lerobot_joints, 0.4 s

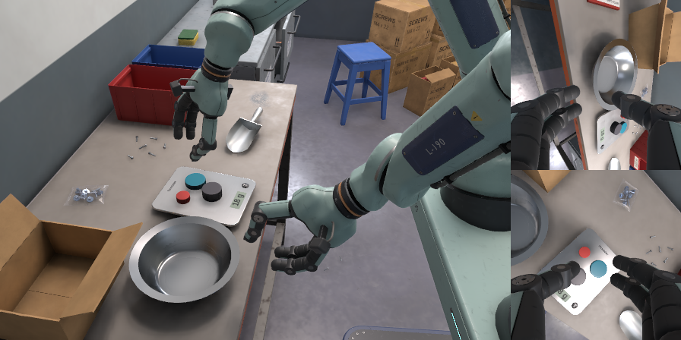R joints -27 32 -29 97 -21 40 57, 696 -222 175, 36 0 -93, 48 -85 19, 47, tips 0 -35 177, 15 34 178, -15 34 179. L joints -24 24 10 142 72 -42 140, 511 36 138, 65 -12 -75, 74 -12 66, 46, tips 0 35 177, 15 -33 178, -15 -33 178. Torso joints 464. Camera 503 532 707, 5 -78 -62, -100 -7 0
{"right_j1.pos": -26.7, "right_j2.pos": 32.1, "right_j3.pos": -28.5, "right_j4.pos": 96.9, "right_j5.pos": -20.7, "right_j6.pos": 39.6, "right_j7.pos": 57.1, "right_grip.pos": 31, "right_thumb_x.pos": 0.0, "right_thumb_y.pos": -35.4, "right_thumb_z.pos": 176.9, "right_index_x.pos": 15.2, "right_index_y.pos": 34.2, "right_index_z.pos": 177.9, "right_middle_x.pos": -15.2, "right_middle_y.pos": 33.8, "right_middle_z.pos": 178.5, "left_j1.pos": -23.6, "left_j2.pos": 24.0, "left_j3.pos": 9.8, "left_j4.pos": 142.2, "left_j5.pos": 72.4, "left_j6.pos": -41.9, "left_j7.pos": 139.7, "left_grip.pos": 30, "left_thumb_x.pos": 0.0, "left_thumb_y.pos": 35.2, "left_thumb_z.pos": 176.6, "left_index_x.pos": 15.2, "left_index_y.pos": -32.9, "left_index_z.pos": 178.1, "left_middle_x.pos": -15.2, "left_middle_y.pos": -33.1, "left_middle_z.pos": 178.3, "t1.pos": 464.1}

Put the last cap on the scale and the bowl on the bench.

{"done": true}
